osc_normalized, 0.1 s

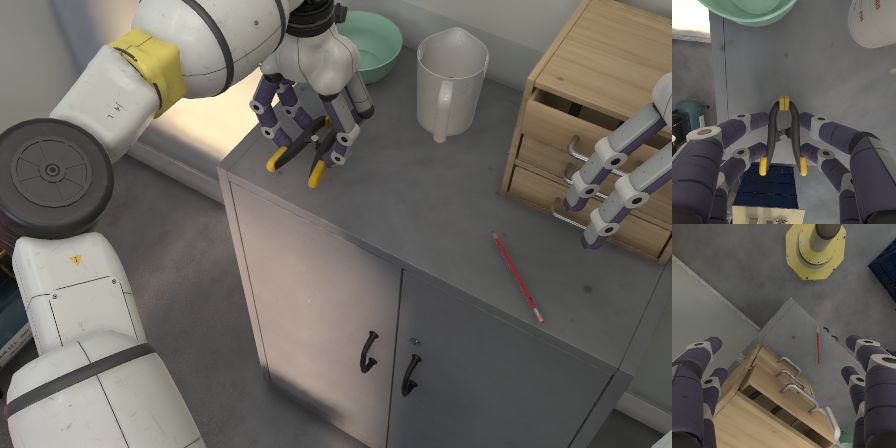R 675 0 250, 0 0 -100, -46 89 0, 202, tips 29 -117 235, 29 116 235, -29 116 235, -29 -116 235. L 828 526 60, -1 -2 -100, -20 -98 2, 46, tips 29 35 235, 29 -36 235, -29 -43 235, -29 42 235. Camera 1 220 985, 57 19 -80, 29 -96 -2

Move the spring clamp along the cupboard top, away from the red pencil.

[0.000, 0.001, 0.000, 0.000, 0.000, 0.000, -1.00, 0.000, 0.000, 0.000, 0.000, 0.000, 0.000, 0.000, 0.000, 0.000, 0.000, 0.000, 0.000, 0.006, 0.021, -0.065, 0.000, 0.000, 0.000, 0.70, 0.000, 0.000, 0.000, 0.000, 0.000, 0.000, 0.000, 0.000, 0.000, 0.000, 0.000, 0.000]
